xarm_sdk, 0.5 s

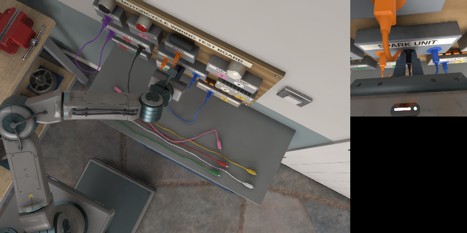R 696 -122 238, 76 -2 -65, -2 -100 1, 11. Base. Camera 398 -256 1335, 14 7 -99, 45 -89 0
arm.set_servo_cartesian([695.7, -121.6, 237.7, 178.9, -49.4, -0.4])
arm.set_gripper_position(88)
base.move(0.0, 0.0, 0.0)

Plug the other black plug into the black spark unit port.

arm.set_servo_cartesian([710.0, -117.9, 236.6, 178.9, -50.5, -0.1])
arm.set_gripper_position(0)
